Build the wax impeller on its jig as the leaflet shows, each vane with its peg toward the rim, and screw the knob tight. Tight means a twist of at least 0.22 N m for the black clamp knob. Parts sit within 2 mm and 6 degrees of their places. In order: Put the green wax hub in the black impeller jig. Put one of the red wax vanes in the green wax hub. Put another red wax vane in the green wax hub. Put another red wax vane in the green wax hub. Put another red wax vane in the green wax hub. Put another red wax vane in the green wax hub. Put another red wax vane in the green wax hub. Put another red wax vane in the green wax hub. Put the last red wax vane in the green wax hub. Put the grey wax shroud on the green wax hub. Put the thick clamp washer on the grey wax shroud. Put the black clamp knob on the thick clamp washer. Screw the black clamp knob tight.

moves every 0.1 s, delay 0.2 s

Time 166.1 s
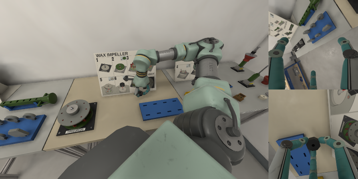C546 R507610348500600500552500585032t500476646i521513646m479512646e577540349 L364562264447576538585552514142t500582647i571459647m429459647e366534179 E460546

R418483469500461500500e406477507
R418483469500461501500
R418482469500461501500i485490493m515489493
R418482469500461501500
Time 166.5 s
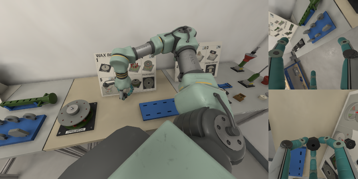C546 R482605339501600500514500599032t500476646i521513646m479512646e549531355 L364562263447576538585552514142t500582647i571459647m429459647e367534179 E460546

R418482470500461500500
R418482470500461500500
R419483470500461500500
R419483470500461501500
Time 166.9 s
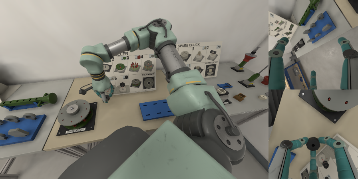C546 R460600332500600500478500598032t500476646i521513646m479512646e522526352 L364562263447576538585552514142t500582647i571459647m429459647e367534179 E460546

R423483471500463501500
R430485474500466501500
R445490479500473501500
R463500486500481501500
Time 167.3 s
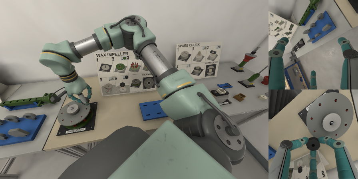C546 R432595322501600500437500578032t500476646i521513646m479512646e498522343 L364562263447576538585552514142t500582647i571459647m429459647e367534179 E460546

R480505492500489501500
R492506497
hold
R500500499
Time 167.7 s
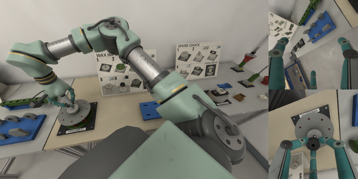C546 R418593317500600500420500560032t500476646i521513646m479512646e485523334 L364562263447576538585551514142t500582647i571459647m429459647e367534180 E460546

R501499499
hold
hold
hold
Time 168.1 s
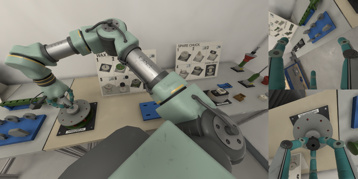C546 R416594317500600500419500559032t500476646i521513646m479512646e484524334 L364562263447576538585552514142t500582647i571459647m429459647e367534179 E460546

hold
R503499501
hold
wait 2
Ri486489492
